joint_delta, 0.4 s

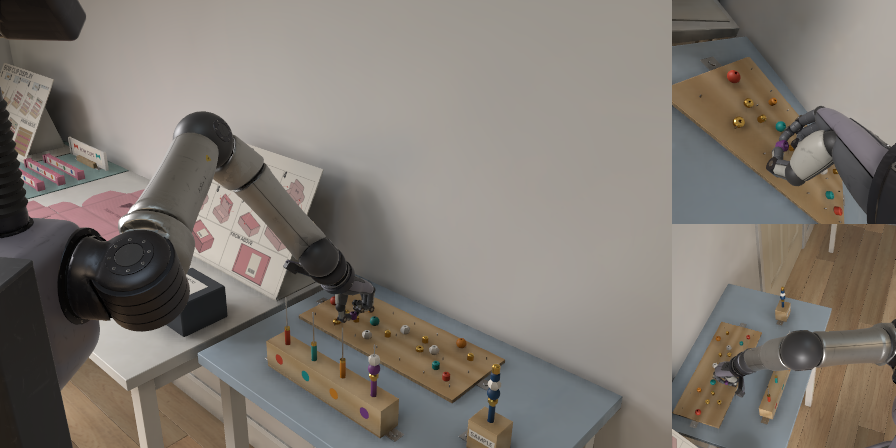R joints 115 -4 -32 101 -34 18 71, 512 -361 38, 1 0 -100, 79 -61 0, 4, tips 14 26 90, 15 48 92, 6 37 59, -8 34 53. Torso joints 786. Base. Camera -625 -527 764, 90 16 -41, 17 -99 -1

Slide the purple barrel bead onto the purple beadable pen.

R628532412697380672401498t501502499i500498499m500500500r500500500 B500500500
